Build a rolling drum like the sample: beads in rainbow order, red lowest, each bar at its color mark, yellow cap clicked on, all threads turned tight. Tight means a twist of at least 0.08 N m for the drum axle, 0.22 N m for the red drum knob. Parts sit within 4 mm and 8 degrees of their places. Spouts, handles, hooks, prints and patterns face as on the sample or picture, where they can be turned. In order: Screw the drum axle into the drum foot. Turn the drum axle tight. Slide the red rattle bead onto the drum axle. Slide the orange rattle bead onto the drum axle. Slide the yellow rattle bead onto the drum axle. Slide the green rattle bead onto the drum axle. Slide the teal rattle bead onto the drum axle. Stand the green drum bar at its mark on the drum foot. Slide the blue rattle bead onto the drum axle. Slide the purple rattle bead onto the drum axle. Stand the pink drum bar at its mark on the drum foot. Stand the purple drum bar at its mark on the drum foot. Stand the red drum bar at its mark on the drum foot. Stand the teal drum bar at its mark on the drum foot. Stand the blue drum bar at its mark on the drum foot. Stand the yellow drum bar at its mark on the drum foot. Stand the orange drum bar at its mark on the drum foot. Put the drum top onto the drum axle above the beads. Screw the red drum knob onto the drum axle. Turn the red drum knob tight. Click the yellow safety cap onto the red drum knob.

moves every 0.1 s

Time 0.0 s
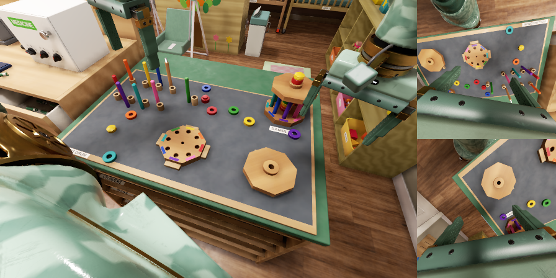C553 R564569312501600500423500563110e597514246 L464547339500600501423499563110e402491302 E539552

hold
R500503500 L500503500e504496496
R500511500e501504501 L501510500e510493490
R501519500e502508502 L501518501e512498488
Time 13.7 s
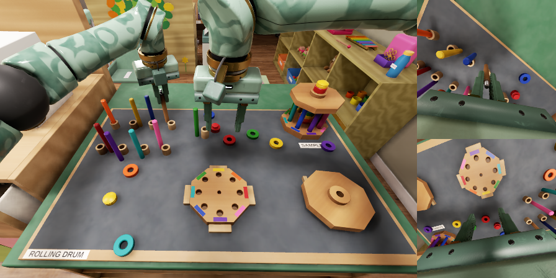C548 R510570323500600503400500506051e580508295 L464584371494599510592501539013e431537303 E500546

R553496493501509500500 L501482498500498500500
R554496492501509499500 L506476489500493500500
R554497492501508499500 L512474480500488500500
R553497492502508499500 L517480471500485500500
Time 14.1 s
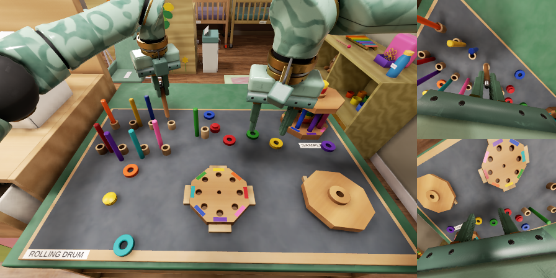C548 R536568320500600505402499520051e601508286 L467575367494599510587501549013e430532303 E500546

R553497493502509499500 L522488464499483500500e492500499
R554497493501509499500 L524494460499482500500e493501499
R554497493501509499500 L525497458499482500500e496498499
R551497493501508498500 L527498456499483500500
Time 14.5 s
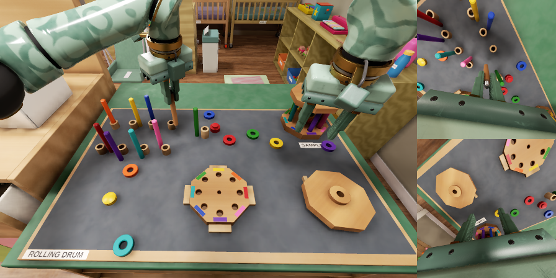C548 R559567317501600508406499533051e618510272 L477571350492599509571500570013e426531302 E500546

R546497494501507498500 L527500455499483500500
R535498495501506499500 L527501456499482500500e508501502
R523498497501504499500 L527501456499482500500e511496502
R511498498 L527501456499483500500e513497502
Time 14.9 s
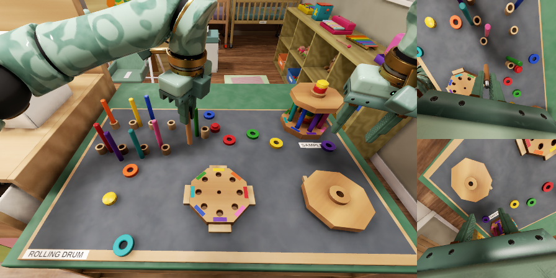C548 R575566315503600509409499541051e627514262 L489572331490599506550500586013e429531302 E500546

R503499499 L527500456499483500500e516501502
L526501458499483500500e518501502
L525502460500484500500e519503502
L523504463500485499500e519506502
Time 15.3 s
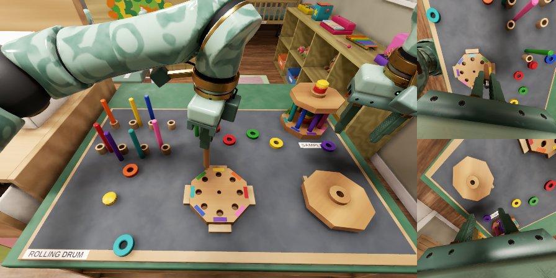C547 R576566315504599509409500541051e627514261 L501572313489599504527499596013e437531303 E500546

L520505467499487499500e518505501
L513507478499491500500e513504500
L507509488499494500500
L503506495
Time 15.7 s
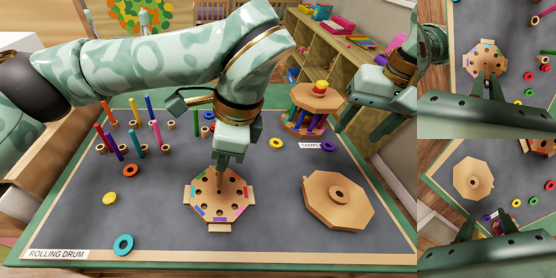C547 R576566316504599509409500541051e627514262 L507576304489599502512499599013e442534304 E500546

L501502498500499500500
hold
hold
hold
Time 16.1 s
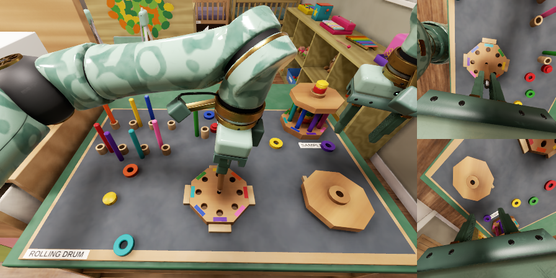C547 R576566316504599509409500541051e627514261 L508577303489599502511499599013e443535304 E500546

hold
L499503500
L499507500
L499508500
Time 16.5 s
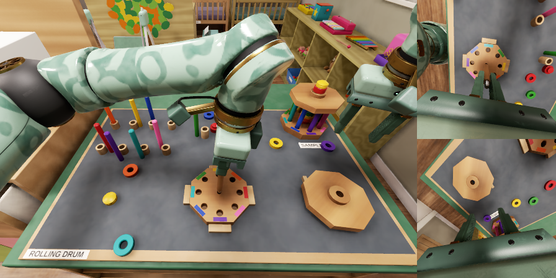C547 R576566315504599509409500541051e627514261 L508579303489599502512499599013e443536304 E500546

L499507500
L500506499
L500506499
hold
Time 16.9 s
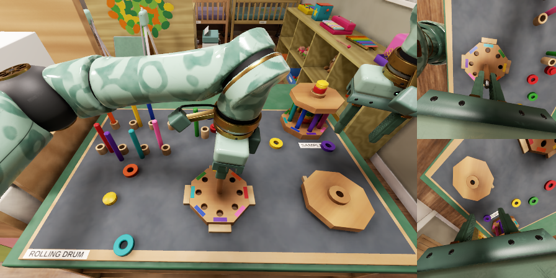C547 R576566316504599509409500541051e627514261 L508582303489599502512499599013e442538304 E500546

hold
L500501500
hold
L500501500500502500500
L500501500500513500500
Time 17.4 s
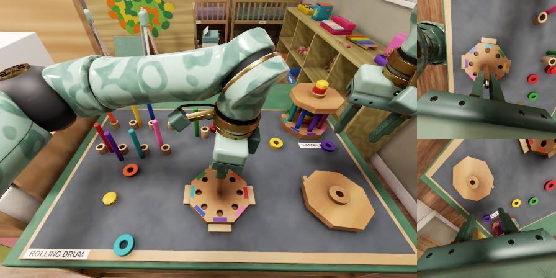C547 R576567316504599509409500541051e627514261 L508582303489599502515499599013e442538304 E500546

L500501500500527500500
L500501500500540500500
L500501500500550500500
L500501500500554500500
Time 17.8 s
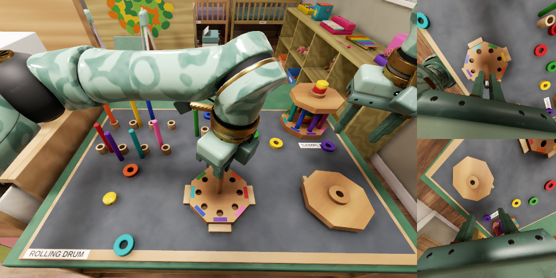C547 R576567316504599509409500541051e627514262 L508582304492599508571500570013e440534304 E500546

L500501500501554501500
L500501500501554501500
L500501500500554500500e491495499
L500501500500554500500
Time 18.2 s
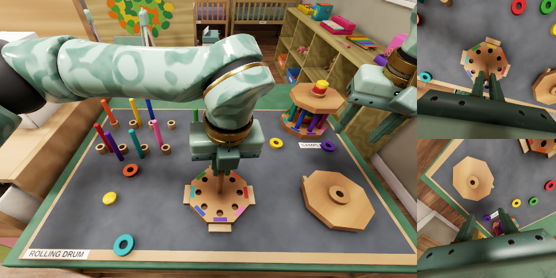C547 R576566315504599509409500541051e627514261 L508581304499599511600501496013e437529303 E500546

L500501500500555500500
L500501500501555500500
L500501500501554500500
L500501500501554501500
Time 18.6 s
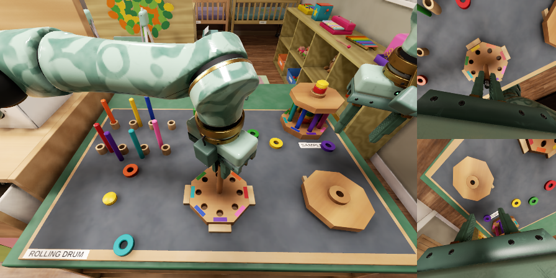C547 R576566315504599509409500541051e627514261 L508582304507599508565502424013e432526302 E500546

L500501500501554500500
L500501500500554500500
L500501499500554500500
L499501499501554500500
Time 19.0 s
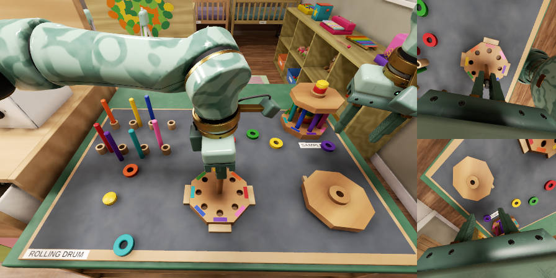C547 R576566315504599509409500541051e627514261 L508582303509600500488501401013e431524302 E500546

L499501500501554500500
L500501500500554500500
L500501500500554500500
L499501499500554500500
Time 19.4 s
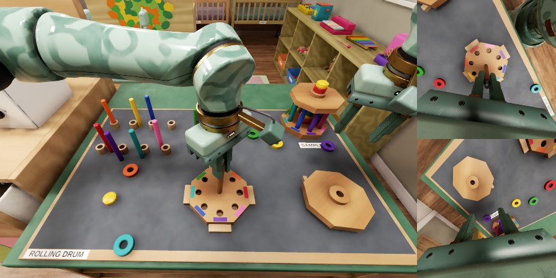C547 R576566315504599509409500541051e627514261 L508582303505600493419500441013e433520301 E500546

L499501500500554500500
L499501500500554500500
L499501500500554500500
L500501500500554500500
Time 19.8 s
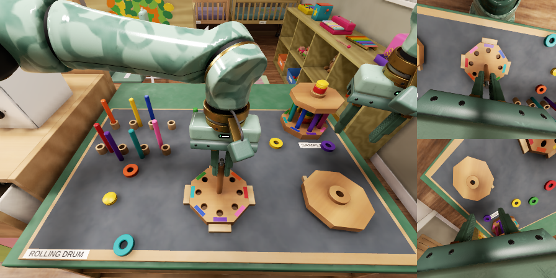C547 R576566315504599509409500541051e627514261 L507582304497600491402499518013e437516300 E500546

L500501500500553500500
L500501500500545500500
L500501500500534500500
L500501500500519500500
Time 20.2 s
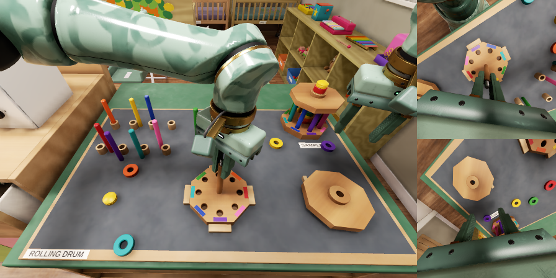C547 R576566315504599509409500541051e627514261 L507582304492600494429498571013e441513299 E500546

hold
hold
R493502504498502501500 L500501500500500500513
R484504509496505502500
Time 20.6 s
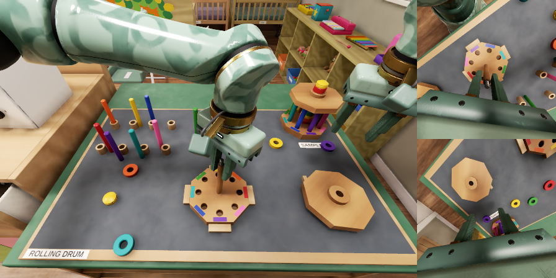C547 R574567317503600507410500543051e626514263 L507582304492600494431498572026e441513299 E500546

R474507515493508503500
R466508519491510505500 L500500499500499500500
R461509522490512507500 L500499499500494499500
R458510523490513507500 L500499499501487499500
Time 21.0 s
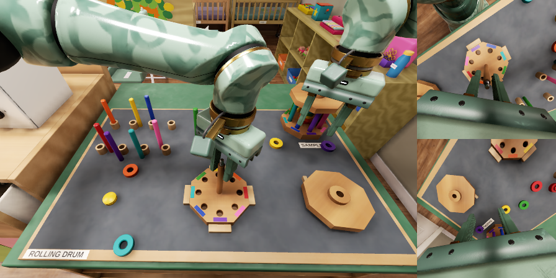C547 R559571325496600493418500557051e615513277 L507582304493600494426499567026e441513299 E500546

R456511524491513508500 L500499500502472499500e492506502
R456511525491513508500 L500499500504457498500
R457510525491513509500 L500500500504449499500
R456509524492513510500 L500500500504447499500
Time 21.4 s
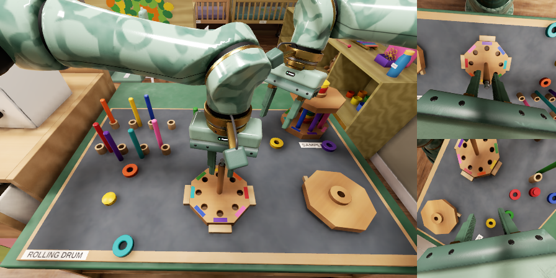C548 R542575335483597482429501570051e600518291 L508581303498600497402498519026e438515300 E500546

R457510524493513510500 L500500499504446500500
R459511524493512510500 L499499500504446501500e499507502
R463512523494511509500 L500499499502446501500
R467512520495511509500 L500500499501446500500
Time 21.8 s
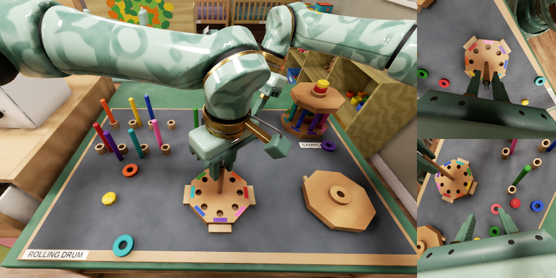C548 R522581346464590475444501583051e585527300 L507581303499600501426500433026e437518301 E500546

R477512513497509507500 L500499500500446500500
R489511507499506504500 L500499499500446500500
R496506503 L500500499500446500500
R499501501500501501500 L500500499500447500500
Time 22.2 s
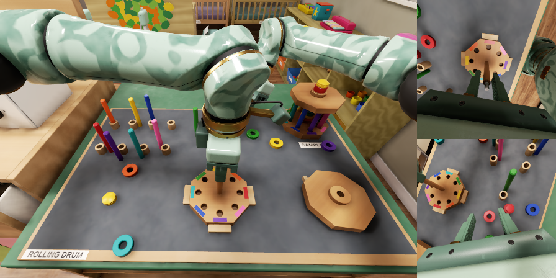C548 R517585349458587476451500587051e580533302 L507581303499600501499501400026e436521301 E500546

R500499500 L500499499501447500500
L500499499501446500500
L500499499500446500500e500512502
L500500500500446500500
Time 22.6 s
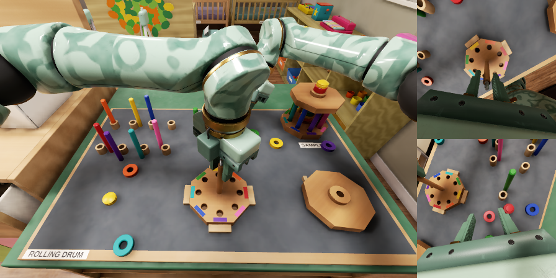C548 R517585350457587476451500587051e580533302 L507582303499600501573502431026e436525302 E500546

L500500500500446500500
R500500499 L500500499500446500500
L500499499500446500500
L500499499500446500500e501515502
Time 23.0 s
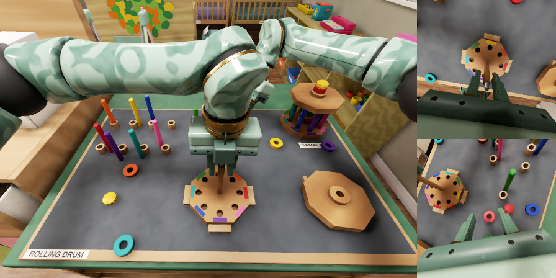C547 R517585349458587476451500587051e580533302 L507582303499600501600501507026e436530303 E500546

L500500499500447500500
L500500500500447500500
L500499500500446500500
L500499499500446501500
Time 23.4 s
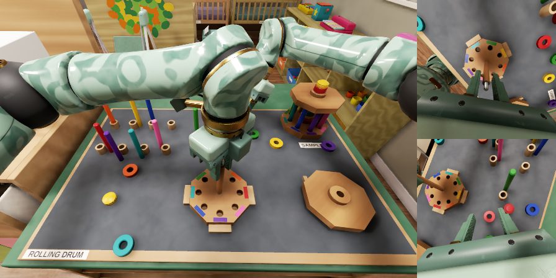C547 R517585349458587476451500587051e580533302 L508581303499600501563500578026e436537304 E500546

L500500499500446501500
L500500499500446500500e504517500
L500500499500447500500
L500499500500449500500
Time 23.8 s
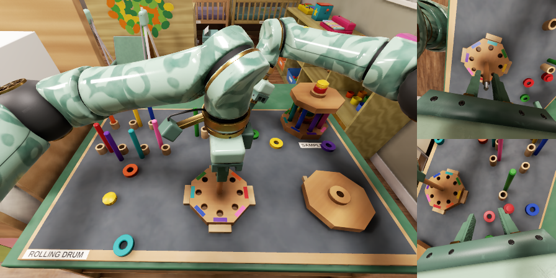C548 R517585349458587476451500587051e580533302 L508582303499600501496499600026e438543304 E500546

L500499500500462500500
L500500499500477500500
L500500499500490500500
hold
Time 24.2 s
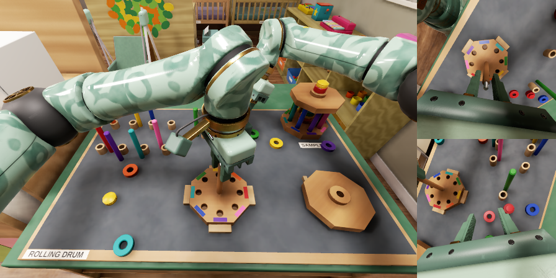C548 R517585349458587476451500587051e580533302 L508582303499600501457499590026e438546304 E500546

L500499499500500500500
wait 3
R500499499
hold
hold
R500499499 L500500500500500500474
hold
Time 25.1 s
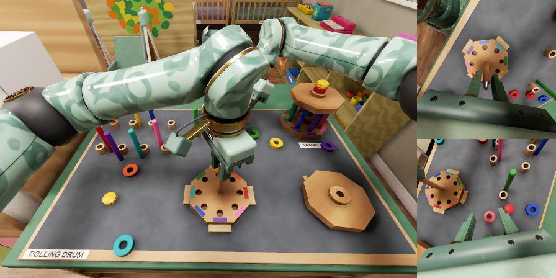C547 R517585349458587476451500587051e580533302 L508581303499600501457499590013e438546304 E500546

hold
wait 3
L500500499500501500500
L500500499500508500500
L500500499500519500500
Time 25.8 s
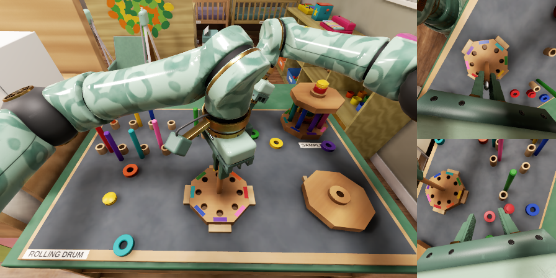C547 R517585349458587476451500587051e580533302 L508582303499600501459498591013e438546304 E500546

L500500499500534500500
L500500499500547500500
L500500499500552500500
L500500499500553500500
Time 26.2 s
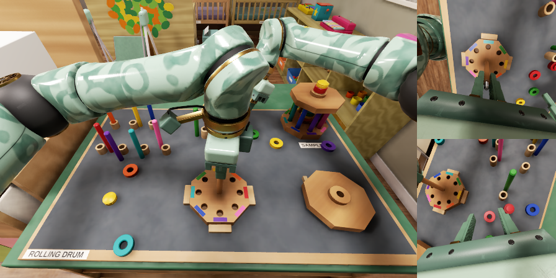C547 R517585349458587476451500587051e581533302 L508582303500600501525499597013e437540304 E500546

L499500499501554501500e499488500
L499500499501554501500
L500500500501554500500
L500500500501554500500
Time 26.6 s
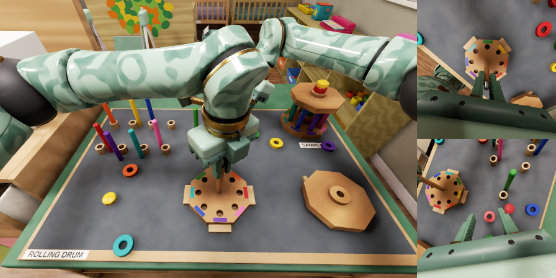C547 R517585349458587476451500587051e581533302 L508581303499600501588500547013e436535304 E500546

L500500500501553500500
L500500500501553500500
L500500499501554500500
L500500499501554500500
